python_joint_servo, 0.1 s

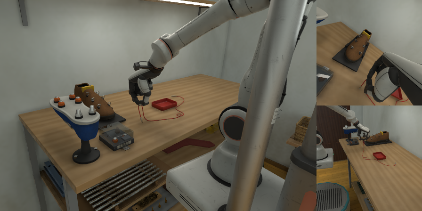R joints -11 -14 135 -21 26 13, 509 91 88, 0 -1 -100, 100 5 -1, 0, tips 24 57 155, 27 74 157, 9 64 91, -14 60 82, -31 58 74. Torso joints 390. Base. Camera -252 546 445, 75 -55 -37, -58 -82 4
arm.servo_j([-0.199, -0.239, 2.364, -0.362, 0.454, 0.224])
arm.gripper.move(0.000)
arm.move_thumb(0.024, 0.057, 0.155)
arm.move_index(0.027, 0.074, 0.157)
arm.move_middle(0.009, 0.064, 0.091)
arm.move_ring(-0.014, 0.060, 0.082)
arm.move_little(-0.031, 0.058, 0.074)
torso.move(0.390)
base.move(0.000, 0.000, 0.000)

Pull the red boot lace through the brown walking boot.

arm.servo_j([-0.138, -0.219, 2.402, -0.278, 0.368, 0.145])
arm.move_thumb(0.025, 0.062, 0.153)
arm.move_index(0.027, 0.071, 0.155)
arm.move_middle(0.009, 0.063, 0.091)
arm.move_little(-0.030, 0.058, 0.075)
